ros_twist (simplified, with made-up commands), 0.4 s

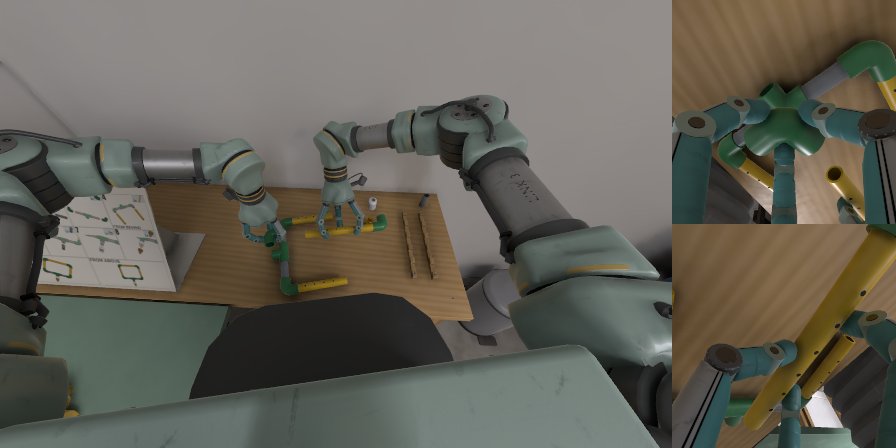R 488 -67 74, -33 -4 -94, -94 1 33, 56, tips 0 3 140, 42 31 147, -42 33 146. L 469 132 91, -1 -1 -100, 100 -8 -1, 27, tips 0 21 145, 18 -11 145, -20 -11 146. Base. Head -7 53. Camera 101 -8 602, 60 -7 -80, -12 -99 0

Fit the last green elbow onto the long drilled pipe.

right_twist: {linear: {x: 0.000, y: 0.000, z: 0.000}, angular: {x: 0.00, y: 0.00, z: 0.00}}
right_gripper: {position: 0.042}
right_thumb: {thumb_x: 0.000, thumb_y: 0.000, thumb_z: 0.000}
right_index: {index_x: 0.000, index_y: 0.000, index_z: 0.000}
right_middle: {middle_x: 0.000, middle_y: 0.000, middle_z: 0.000}
left_twist: {linear: {x: 0.001, y: -0.022, z: 0.006}, angular: {x: 0.01, y: 0.02, z: 0.71}}
left_gripper: {position: 0.012}
left_thumb: {thumb_x: -0.003, thumb_y: 0.003, thumb_z: 0.002}
left_index: {index_x: 0.000, index_y: 0.000, index_z: 0.000}
left_middle: {middle_x: 0.001, middle_y: -0.003, middle_z: 0.001}
cmd_vel: {linear: {x: 0.000, y: 0.000}, angular: {z: 0.000}}
head: {pan: 0.00, tilt: 0.00}
